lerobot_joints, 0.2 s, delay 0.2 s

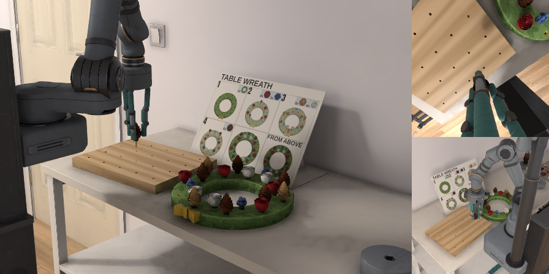R joints 55 -88 17 133 -8 34 19, 376 21 148, 1 1 -100, 9 -100 -1, 32. Torso joints 785. Camera -645 -1271 649, 68 67 -30, 70 -71 1
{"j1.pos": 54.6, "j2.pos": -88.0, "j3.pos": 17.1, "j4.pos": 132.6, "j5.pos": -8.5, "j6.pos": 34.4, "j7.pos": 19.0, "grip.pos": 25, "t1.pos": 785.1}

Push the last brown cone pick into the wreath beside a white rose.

{"j1.pos": 70.4, "j2.pos": -86.0, "j3.pos": 14.8, "j4.pos": 136.2, "j5.pos": -8.6, "j6.pos": 33.2, "j7.pos": 2.1, "grip.pos": 20, "t1.pos": 784.4}
